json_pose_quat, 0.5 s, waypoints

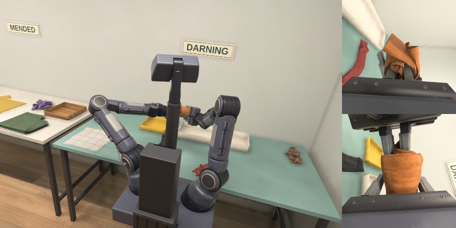R 507 40 315, 74 65 -17, 24 -2 97, 74. L 479 48 324, 63 -76 -18, 5 -19 98, 13. Base. Camera -789 -181 861, 89 22 -40, 28 -96 8
{"right": {"position": [0.507, 0.040, 0.315], "rotation": [0.214, 0.374, 0.666, 0.609], "gripper": 0.074}, "left": {"position": [0.479, 0.048, 0.324], "rotation": [0.594, 0.731, 0.230, 0.243], "gripper": 0.013}, "base": [0.000, 0.000, 0.000]}

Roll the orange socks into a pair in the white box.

{"right": {"position": [0.507, 0.039, 0.315], "rotation": [0.213, 0.376, 0.666, 0.608], "gripper": 0.068}}
